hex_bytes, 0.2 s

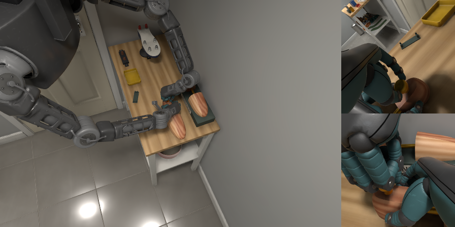R 33 1075 672, -24 75 62, 93 -1 36, 46, tips 16 12 124, 21 72 125, 4 74 125, -12 74 122. L 25 1023 680, 0 100 1, 100 0 3, 6, tips 6 -32 124, 26 -61 125, 6 -44 70, -10 -42 61. Base. Camera 1108, 3 87 50, 100 -4 0

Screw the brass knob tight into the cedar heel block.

800800800800800800AC9800800800800800800800800800800800800800800800800800800FFF7EF7F17FF809816800800800800800800800800800800
